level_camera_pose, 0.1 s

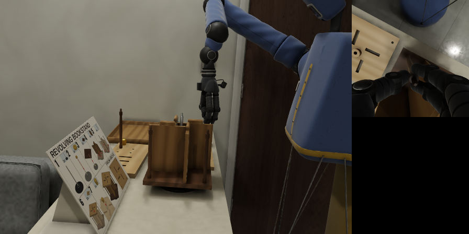R 149 328 1332, 4 100 -8, 35 -9 -93, 0, tips 0 -12 176, 15 10 178, -15 11 178. Base. Camera 581, 1 24 97, 100 -4 0
R537582583504600492535491407000t500500500i500500500m500500500 B500500500

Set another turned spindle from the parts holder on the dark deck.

R537583583504600493535492407000t500508497i500494498m500494498
